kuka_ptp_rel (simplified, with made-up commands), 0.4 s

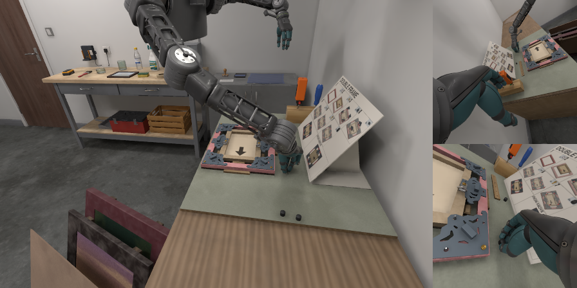R joints 51 30 -76 42 114 -51 -88, 586 -242 867, 0 0 -100, 25 97 -1, 7, tips 15 37 123, 24 61 125, 7 58 125, -10 43 56. L joints 61 106 -72 122 120 -50 -51, 377 400 1196, 1 0 -100, -57 82 -1, 80, tips 14 0 125, 23 -94 126, 6 -94 125, -10 -40 66. Torso joints 551. Base. Camera 691 -943 1392, -42 75 -52, 88 47 -5

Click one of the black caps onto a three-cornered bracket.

R: PTP_REL {A1 0.52, A2 4.13, A3 -0.76, A4 7.64, A5 -1.67, A6 0.90, A7 4.75}
R: GRIP(0.0)
R: SET_thumb({thumb_x 1.2, thumb_y -0.7, thumb_z 0.2})
